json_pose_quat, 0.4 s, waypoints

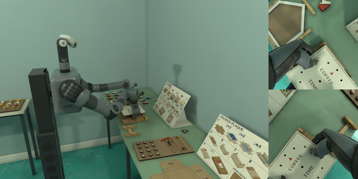R 578 166 79, 8 71 -70, 7 -70 -71, 8, tips 17 39 123, 25 66 124, 6 60 125, -14 63 121. L 600 334 78, 8 -71 -70, -8 -70 71, 8, tips 17 -37 123, 25 -64 124, 6 -58 125, -14 -60 121. Base. Camera 93 -1359 830, 28 90 -32, 95 -30 -2
{"right": {"position": [0.578, 0.166, 0.079], "rotation": [0.387, -0.921, -0.019, -0.049], "gripper": 0.008, "thumb": [0.017, 0.039, 0.123], "index": [0.025, 0.066, 0.124], "middle": [0.006, 0.060, 0.125], "ring": [-0.014, 0.063, 0.121]}, "left": {"position": [0.600, 0.334, 0.078], "rotation": [0.384, 0.922, -0.020, 0.053], "gripper": 0.008, "thumb": [0.017, -0.037, 0.123], "index": [0.025, -0.064, 0.124], "middle": [0.006, -0.058, 0.125], "ring": [-0.014, -0.060, 0.121]}, "base": [0.000, 0.000, 0.000]}

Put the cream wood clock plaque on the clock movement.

{"right": {"position": [0.577, 0.166, 0.071], "rotation": [0.386, -0.921, -0.019, -0.051], "gripper": 0.000, "thumb": [0.018, 0.042, 0.122], "index": [0.025, 0.063, 0.124], "middle": [0.006, 0.055, 0.123], "ring": [-0.014, 0.063, 0.120]}, "left": {"position": [0.600, 0.331, 0.071], "rotation": [0.382, 0.923, -0.021, 0.053], "gripper": 0.000, "thumb": [0.018, -0.039, 0.122], "index": [0.025, -0.061, 0.124], "middle": [0.006, -0.053, 0.123], "ring": [-0.014, -0.059, 0.121]}, "base": [0.000, 0.000, 0.001]}
